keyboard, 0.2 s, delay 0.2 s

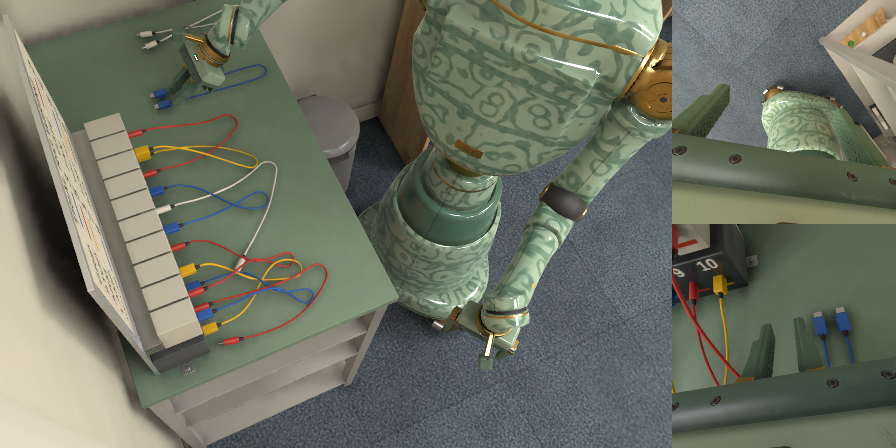R -264 1113 849, -64 70 -31, -43 0 90, 22. L 386 1251 358, 0 100 0, -87 0 50, 110. Base. Camera 2041, 7 89 44, 100 -8 0

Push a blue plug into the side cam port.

R> a2 f7 w9
